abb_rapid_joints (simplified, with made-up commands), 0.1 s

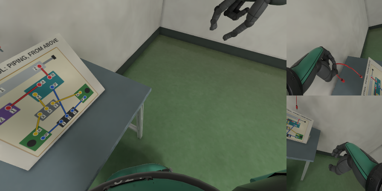R joints 73 101 -52 118 125 -53 -16, 428 -313 1141, 13 30 -95, 82 50 27, 31, tips 15 24 124, 24 69 125, 6 70 125, -10 40 66, -21 39 60. L joints 115 68 -57 90 79 -93 26, 500 390 1348, 26 -8 -96, -96 -11 -25, 0, tips 17 -38 107, 19 -51 108, 6 -45 63, -10 -43 56, -22 -42 51. Torso joints 272. Base. Head -11 49. Camera 117 -15 1316, 57 -13 -81, -20 -98 2
T_ROB_R: MoveAbsJ [73.2,101.2,-52.3,117.5,124.7,-53.0,-15.8], v10, fine, tool0;
T_ROB_R: g_MoveTo 31.1;
T_ROB_R: Set_thumb [15.2,23.7,123.9];
T_ROB_R: Set_index [23.7,69.5,125.0];
T_ROB_R: Set_middle [6.3,70.2,124.9];
T_ROB_R: Set_ring [-9.7,40.2,66.2];
T_ROB_R: Set_little [-21.4,38.9,59.7];
T_ROB_L: MoveAbsJ [115.2,68.1,-57.2,89.6,78.5,-92.6,25.7], v10, fine, tool0;
T_ROB_L: g_MoveTo 0.0;
T_ROB_L: Set_thumb [17.3,-38.4,106.8];
T_ROB_L: Set_index [19.1,-51.5,108.1];
T_ROB_L: Set_middle [6.4,-45.0,62.7];
T_ROB_L: Set_ring [-9.9,-43.1,55.9];
T_ROB_L: Set_little [-21.8,-41.5,51.1];
Set_torso [271.8];
Set_base [0.0,0.0,0.0];
Set_head [-11.4,48.8];

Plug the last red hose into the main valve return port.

T_ROB_R: g_MoveTo 31.3;
T_ROB_R: Set_thumb [15.3,23.6,123.9];
T_ROB_R: Set_index [23.7,69.4,125.1];
T_ROB_R: Set_middle [5.6,70.9,125.0];
T_ROB_R: Set_ring [-10.0,40.1,66.8];
T_ROB_R: Set_little [-20.4,38.8,59.5];
T_ROB_L: g_MoveTo 0.4;
T_ROB_L: Set_thumb [18.3,-45.4,102.7];
T_ROB_L: Set_index [20.1,-44.9,104.0];
T_ROB_L: Set_middle [6.4,-45.0,62.6];
T_ROB_L: Set_ring [-10.0,-43.3,55.7];
T_ROB_L: Set_little [-21.2,-41.1,51.5];
Set_base [0.1,0.0,0.0];
